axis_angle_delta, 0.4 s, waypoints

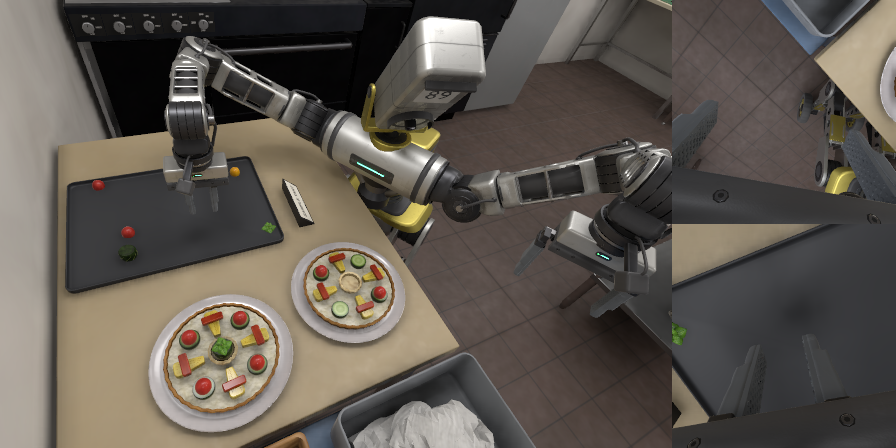R 423 -229 86, 0 0 -100, 77 -64 0, 33. L 292 413 234, 0 0 -100, 0 -100 0, 110. Base. Camera 772 232 675, -61 -27 -74, -54 83 14

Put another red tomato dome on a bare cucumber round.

right position: 3.2 -15.1 -1.1; rotation: -0.09 0.07 0.99 3.5
left position: 0.0 0.0 0.0
base: 0.0 0.0 0.0
